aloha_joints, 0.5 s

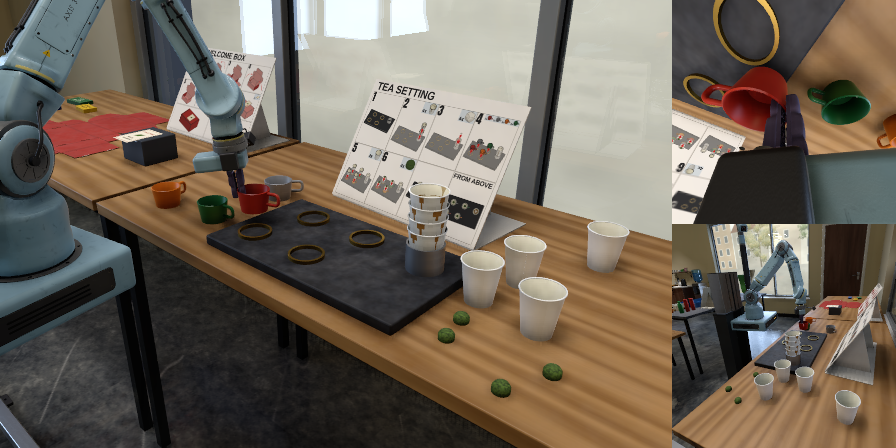R joints -12 37 -30 127 35 23 91, 464 -97 71, 6 -10 -99, -54 83 -11, 3. Torso joints 528. Base. Camera -364 -899 505, 76 51 -41, 56 -83 -1
[-0.209, 0.649, -0.518, 2.215, 0.617, 0.395, 1.584, 0.04, 0.528, 0.000, 0.000, 0.000]

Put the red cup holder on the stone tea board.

[-0.162, 0.669, -0.550, 2.284, 0.736, 0.329, 1.770, 0.01, 0.528, 0.000, 0.000, 0.000]
